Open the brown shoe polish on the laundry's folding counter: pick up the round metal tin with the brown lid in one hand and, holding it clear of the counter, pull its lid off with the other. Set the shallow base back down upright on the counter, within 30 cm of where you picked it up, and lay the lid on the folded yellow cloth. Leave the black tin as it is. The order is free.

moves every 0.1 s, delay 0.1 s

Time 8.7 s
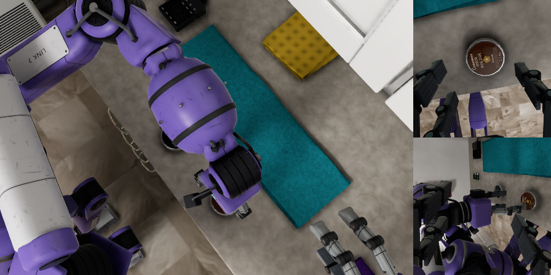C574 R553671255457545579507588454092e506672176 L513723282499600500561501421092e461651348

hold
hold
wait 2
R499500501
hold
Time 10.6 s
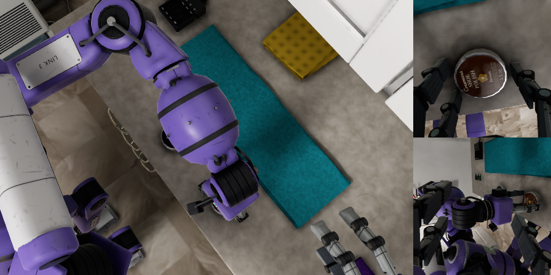C574 R553671255457544579506588454092e506672175 L514739280500600500561500421081e465659346

hold
hold
L500500500500500500472
hold
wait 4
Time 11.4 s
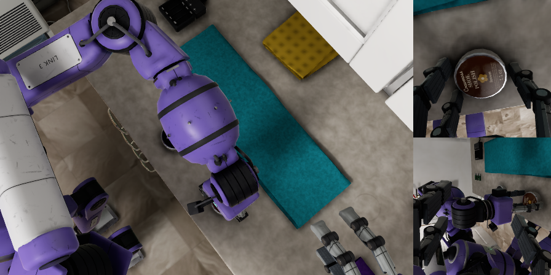C574 R553671255457544579506588454092e506672175 L514739280500600500561500421071e465659346

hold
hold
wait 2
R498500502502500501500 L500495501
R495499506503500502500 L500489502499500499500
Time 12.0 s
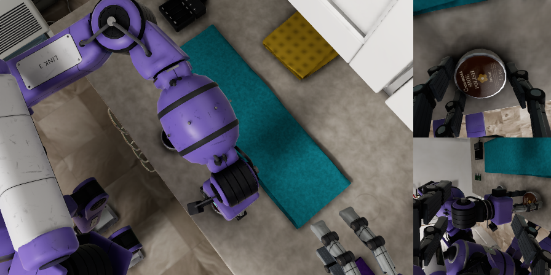C574 R553671255457544579506588454092e506672175 L514739280500600500561500421068e465659346

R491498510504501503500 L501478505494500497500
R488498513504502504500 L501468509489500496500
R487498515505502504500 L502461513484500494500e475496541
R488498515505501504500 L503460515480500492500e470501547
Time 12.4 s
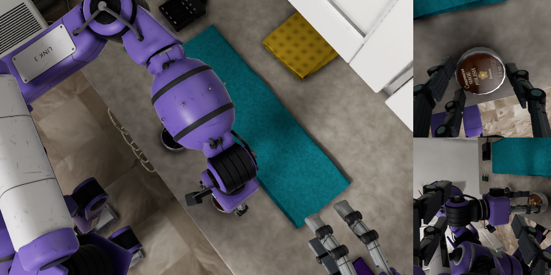C574 R549671259457538582502591459092e504673173 L514730282504600491561491421069e461657354

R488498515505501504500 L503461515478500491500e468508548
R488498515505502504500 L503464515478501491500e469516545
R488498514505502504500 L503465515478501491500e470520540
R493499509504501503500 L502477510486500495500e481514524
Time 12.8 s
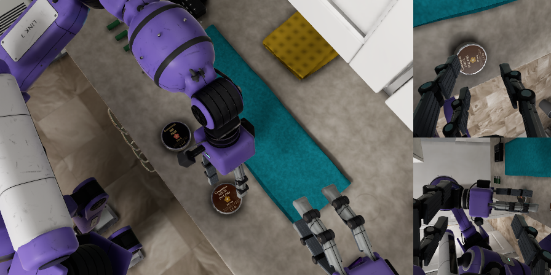C574 R544670266457529585495594466092e501675171 L516713289517591461557459429053e447660374

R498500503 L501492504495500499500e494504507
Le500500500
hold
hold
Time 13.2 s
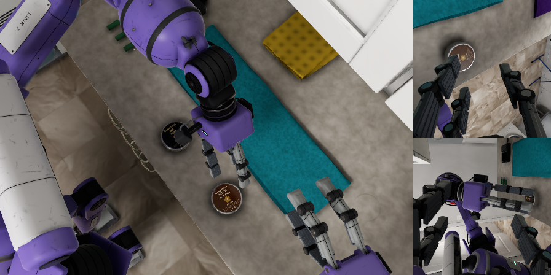C574 R542670268457525587493595469092e500676170 L516707291521584450555447435053e442663380

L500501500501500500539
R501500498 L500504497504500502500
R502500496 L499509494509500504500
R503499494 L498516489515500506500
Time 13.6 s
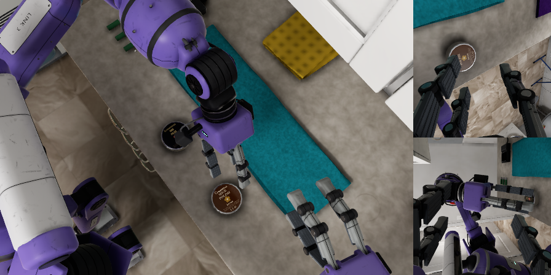C574 R542669268457525587493595469092e500676170 L516707291520585451555449434053e443662379

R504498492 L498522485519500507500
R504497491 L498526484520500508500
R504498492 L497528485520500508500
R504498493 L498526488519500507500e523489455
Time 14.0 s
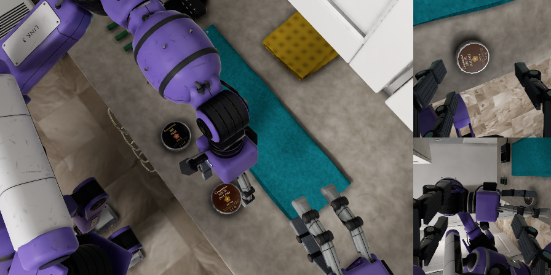C574 R543669265457525587493595469092e500676170 L515716285510596476560475424092e454656364

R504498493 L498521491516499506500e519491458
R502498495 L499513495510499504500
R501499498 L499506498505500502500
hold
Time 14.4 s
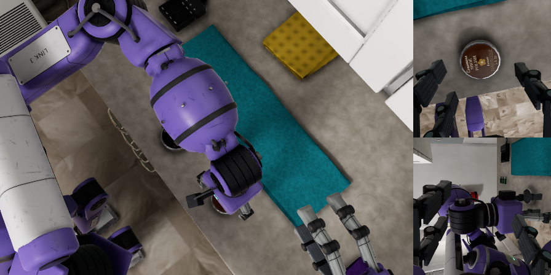C574 R545668262457525587493595469092e500676170 L514725281501600497562497421092e462653348

R500500500 L500501500
hold
hold
hold
